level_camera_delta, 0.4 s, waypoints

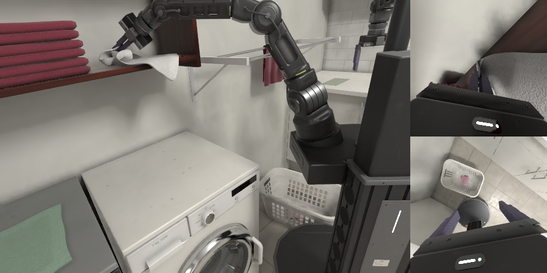R 777 234 1102, 0 100 0, 99 0 -11, 110. L -350 24 924, -83 44 34, 48 88 6, 5. Camera 1377, -4 43 90, 99 10 0

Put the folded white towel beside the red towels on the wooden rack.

R501500500 L439491486512479506495
